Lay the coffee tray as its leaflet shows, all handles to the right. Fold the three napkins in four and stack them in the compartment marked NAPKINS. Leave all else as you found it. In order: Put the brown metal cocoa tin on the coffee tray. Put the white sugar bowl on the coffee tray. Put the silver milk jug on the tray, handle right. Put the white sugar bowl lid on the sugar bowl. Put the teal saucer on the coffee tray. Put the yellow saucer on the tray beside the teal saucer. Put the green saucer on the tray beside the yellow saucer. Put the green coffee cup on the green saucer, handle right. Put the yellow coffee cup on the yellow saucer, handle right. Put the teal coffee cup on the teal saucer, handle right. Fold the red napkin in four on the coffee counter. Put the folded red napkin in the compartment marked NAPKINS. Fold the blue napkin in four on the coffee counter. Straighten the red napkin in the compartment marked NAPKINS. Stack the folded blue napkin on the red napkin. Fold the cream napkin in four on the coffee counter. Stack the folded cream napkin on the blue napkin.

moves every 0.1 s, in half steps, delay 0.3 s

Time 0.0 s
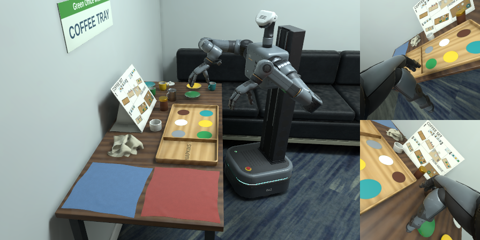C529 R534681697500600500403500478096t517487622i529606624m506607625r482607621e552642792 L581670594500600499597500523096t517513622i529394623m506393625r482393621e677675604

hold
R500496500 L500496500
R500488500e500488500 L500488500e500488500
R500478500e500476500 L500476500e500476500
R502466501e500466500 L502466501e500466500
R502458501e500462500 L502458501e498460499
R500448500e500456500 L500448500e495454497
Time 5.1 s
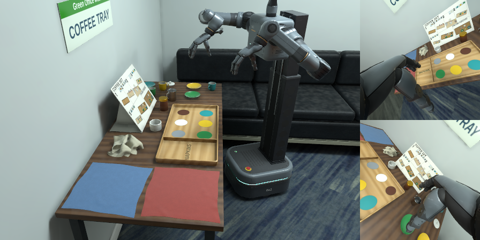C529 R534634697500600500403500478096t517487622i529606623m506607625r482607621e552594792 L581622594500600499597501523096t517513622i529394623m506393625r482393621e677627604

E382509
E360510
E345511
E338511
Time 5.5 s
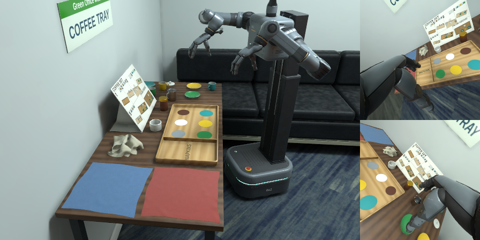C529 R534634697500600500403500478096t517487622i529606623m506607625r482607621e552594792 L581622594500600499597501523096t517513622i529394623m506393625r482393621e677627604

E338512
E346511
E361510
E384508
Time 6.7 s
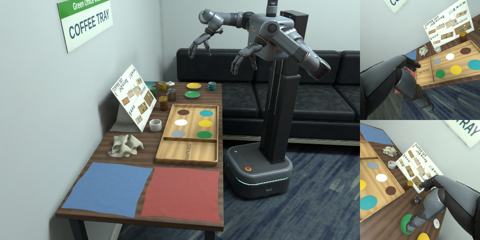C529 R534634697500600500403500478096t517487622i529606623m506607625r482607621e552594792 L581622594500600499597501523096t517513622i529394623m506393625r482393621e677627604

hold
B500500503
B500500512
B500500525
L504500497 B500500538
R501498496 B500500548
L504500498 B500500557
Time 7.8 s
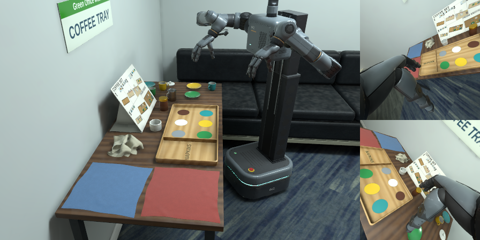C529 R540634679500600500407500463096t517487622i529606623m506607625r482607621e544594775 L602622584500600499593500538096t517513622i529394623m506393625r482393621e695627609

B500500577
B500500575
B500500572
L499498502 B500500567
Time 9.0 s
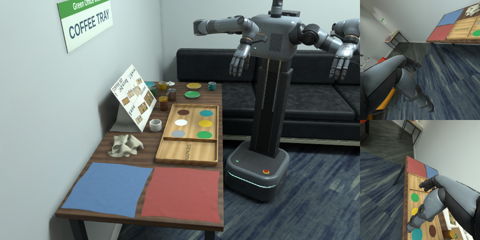C529 R585634623500600500442500419096t517487622i529606623m506607625r482607621e535594706 L688622577500600499557501582096t517513622i529394623m506393625r482393621e753628648

B529500499
B540500499
B549500499
B555500499
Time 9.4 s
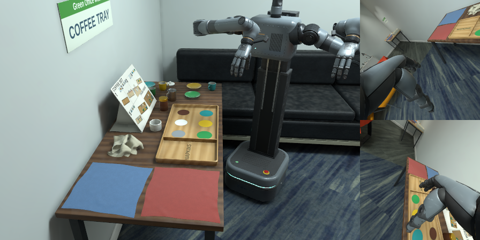C529 R584633620500600500443499418096t517487622i529606623m506607625r482607621e533594702 L688621576500600499557501582096t517513622i529394623m506393625r482393621e752627646

B560500499
B563500499
B564500499
B563500499
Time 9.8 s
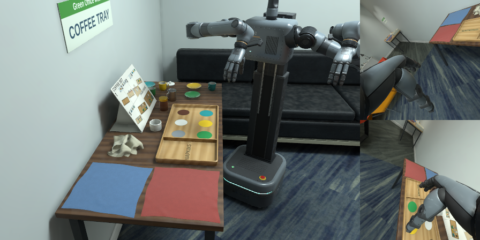C529 R572634602500600500443500418096t517487622i529606623m506607625r482607621e522594685 L675622558500600499557501582096t517513622i529394623m506393625r482393621e740627629

B560500500
B554500500
B546500500
B537500499
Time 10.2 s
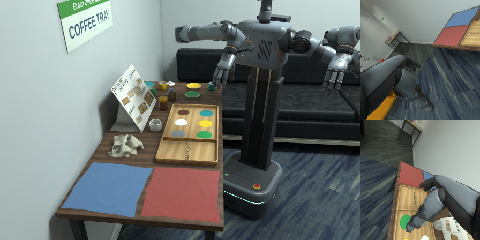C529 R555634579500600500442500418096t517487622i529606623m506607625r482607621e506594662 L659622534500600499557500582096t517513622i529394623m506393625r482393621e724627606

B526500499
B515500500
R503496507 B505500499
B500500492
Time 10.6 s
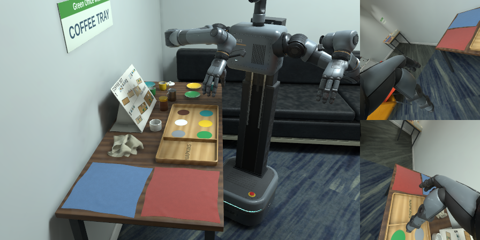C529 R543634562500600500442500418096t517487622i529606623m506607625r482607621e494594645 L646622517501600499557500582096t517513622i529394623m506393625r482393621e712627589

B499500480
B499500467
R494502499 L492500498 B500500456
R493502501 B500500447
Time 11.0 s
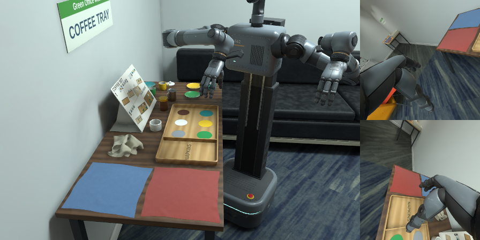C529 R540634560500600500442500419096t517487622i529606623m506607625r482607621e491594643 L643622514500600499558500582096t517513622i529394623m506393625r482393621e709627585

L496500500 B500500439
B500500432
L501498503 B500500427
R499500502 B500500424
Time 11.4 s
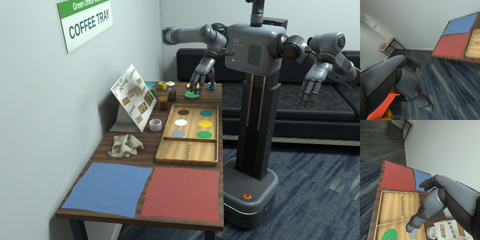C529 R528634570500600500432500427096t517487622i529606623m506607625r482607621e490594659 L624622511500600499567500574096t517513622i529394623m506393625r482393621e698627574

L498500501 B500500423
B500500423
B500500425
B500500429
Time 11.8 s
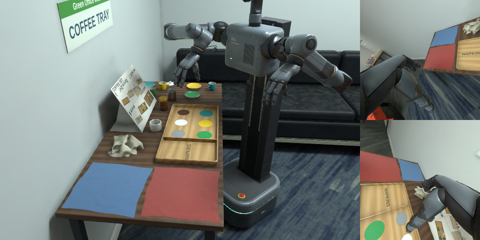C529 R510634591500600500418500443096t517487622i529606623m506607625r482607621e492594686 L591622513500600499582501558096t517513622i529394623m506393625r482393621e677627557

B500500435
B500500442
B500500450
L502500498 B500500460
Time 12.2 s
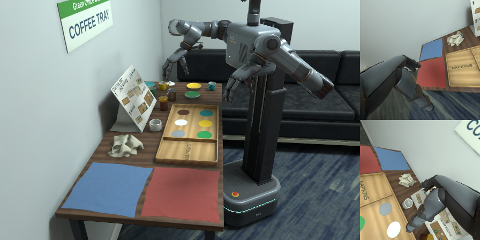C529 R496634617500600500407500463096t517487622i529606623m506607625r482607621e500594713 L557622522500600499593500537096t517513622i529394623m506393625r482393621e651627545

R502500498 B500500472
L504500497 B500500484
R501498496 L505500497 B500500494
hold
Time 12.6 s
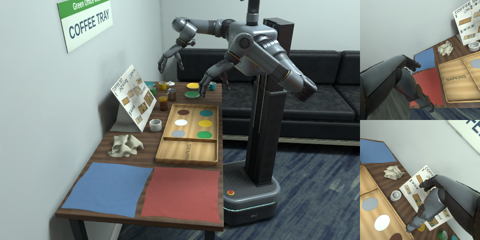C529 R490634636500600500402500479096t517487622i529606623m506607625r482607621e509594730 L535622533500600499597500522096t517513622i529394623m506393625r482393621e632627541

hold
hold
hold
hold
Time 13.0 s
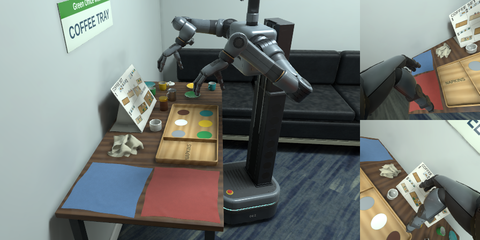C529 R489634639500600500402500482096t517487622i529606623m506607625r482607621e511594733 L532622535500600499598500519096t517513622i529394623m506393625r482393621e628627541

R504502499498500498500
R511506494495498495500
R518512490491496488500e501506504
R527516484486496481500e502504508
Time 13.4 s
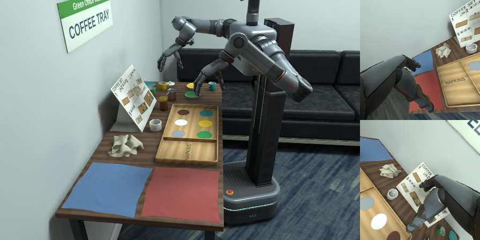C529 R489634639500600500402500481096t517487622i529606623m506607625r482607621e511594733 L532622535500600499598500519096t517513622i529394623m506393625r482393621e629627541

R539518480481496475500e505506515 Le500502500
R550518475473496469500e506512519
R557512470467498462500e506514521
R564502466462504455500e507512525
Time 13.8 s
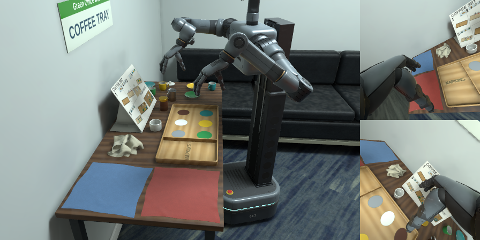C529 R493636636509599493402507479096t517487622i529606623m506607625r482607621e511595734 L532622534500600499598501519096t517513622i529394623m506393625r482393621e629627541

R570490463456510448500e510516529
R571470458450516439500e512520530
R563450458448526427500e514522528
R549428459446538417500e515518532
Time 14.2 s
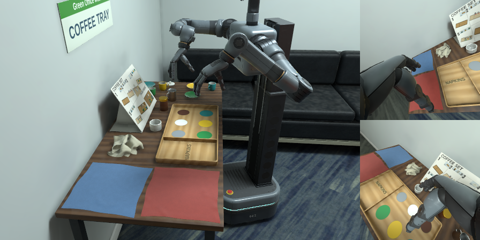C529 R507639629535589471408528474096t517487622i529606623m506607625r482607621e513598739 L532622535500600499598500519096t517513622i529394623m506393625r482393621e629627541

R529410463445548405500e517518533 Le500502500
R500396471449556392500e519522533
R468388482450562382500e519514531
R438398499454564371500e522520534
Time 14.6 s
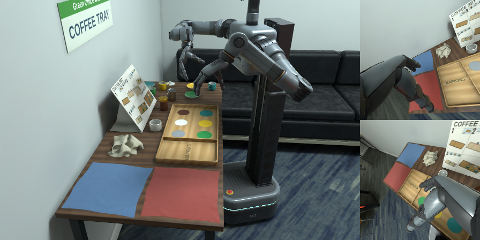C529 R521627618561544434427562473096t517487622i529606623m506607625r482607621e516602745 L532622535500600499598501519096t517513622i529394623m506393625r482393621e628628541

R411414515459564362500e520516528
R394440529460562359500e520512526
R384472543460560357500
R381502556460560357500
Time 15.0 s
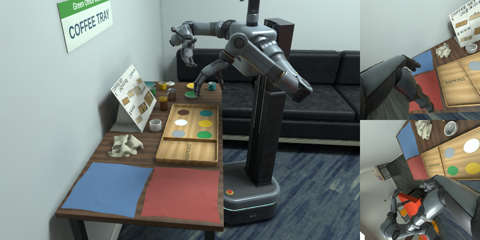C529 R515601613527469409485592464096t517487622i529606623m506607625r482607621e520605752 L532622535500600499598500519096t517513622i529394623m506393625r482393621e628628541

R385532565460560361500
R397558573461560365500
R412580578460560369500e521506524
R433596580461562375500e521504524
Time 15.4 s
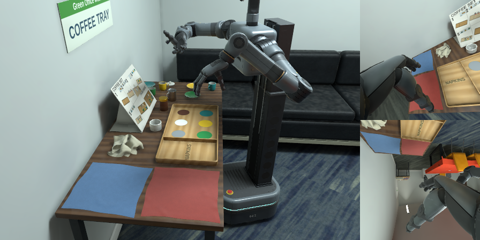C529 R487594623442461429548555431096t517487622i529606623m506607625r482607621e524608758 L532622535500600499598500519096t517513622i529394623m506393625r482393621e628628541

R456606581463564383500e521506520
R476612579467564394500e518504517
R493610575472564404500e518502519
R509602572476562413500e518502517
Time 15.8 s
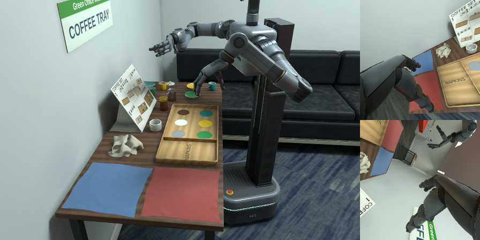C529 R466612641409527468528485405096t517487622i529606623m506607625r482607621e529609763 L532622535500600499598501519096t517513622i529394623m506393625r482393621e628627541

R522592565482558422500e515500513
R528584557486554433500e513500512
R531572551490550445500e510500508
R534560544494544452500e510500508
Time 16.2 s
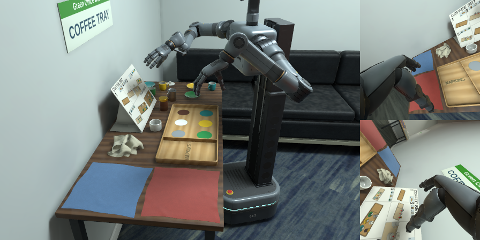C529 R465638658443582493462466414096t517487622i529606623m506607625r482607621e533610767 L532622535500600499598500519096t517513622i529394623m506393625r482393621e628627541

R530546537498536462500e508500507
R525536530500528471500e505498505
R521524520500520480500
R513514512499512488500
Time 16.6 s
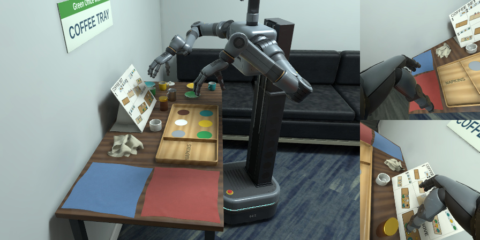C529 R473655670483598499422486440096t517487622i529606623m506607625r482607621e536610769 L532622535500600499598501519096t517513622i529394623m506393625r482393621e628627541

R505506505501506494500
hold
hold
hold
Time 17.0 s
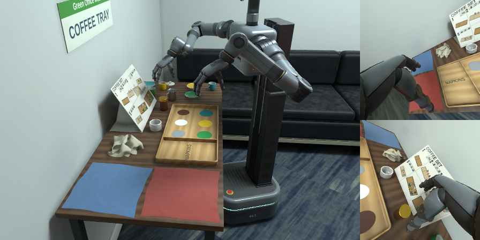C529 R478661675499600500411499453096t517487622i529606623m506607625r482607621e537610770 L532622535500600499598500519096t517513622i529394623m506393625r482393621e628627541

hold
Rr501487502
Rr503461495
Rr505440469
Rr504449451
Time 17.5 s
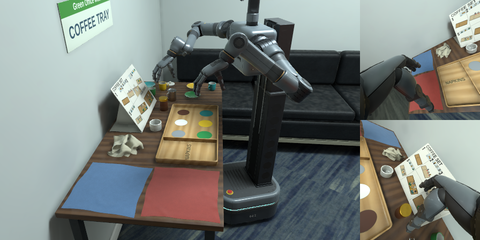C529 R479661675500600500411500454096t517487622i529606623m506607625r482606621e537610770 L532622535500600499598501519096t517513622i529394623m506393625r482393621e628627541

Rr501476455
Rr500495475
hold
Rt500501500i500499500m500499500r500500496
